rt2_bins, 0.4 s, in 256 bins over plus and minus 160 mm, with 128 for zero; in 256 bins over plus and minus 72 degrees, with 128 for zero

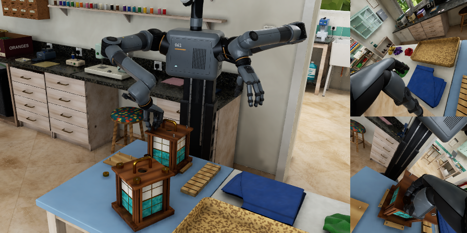R 480 -64 203, 2 -1 -100, -93 38 -2, 15, tips 13 30 122, 25 64 124, 6 60 122, -13 40 63. L 453 337 389, 0 -1 -100, -71 -70 1, 96, tips 17 13 122, 29 -106 123, 6 -107 125, -18 -107 121. Base. Camera 1789 485 824, -88 -29 -37, -33 94 3

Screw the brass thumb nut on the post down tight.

0 128 128 128 128 127 41 251 128 114 136 128 136 132 128 135 132 128 128 126 128 128 128 128 128 128 0 128 128 128 128 128 128 128 128 128 128 128 128 128 128 128
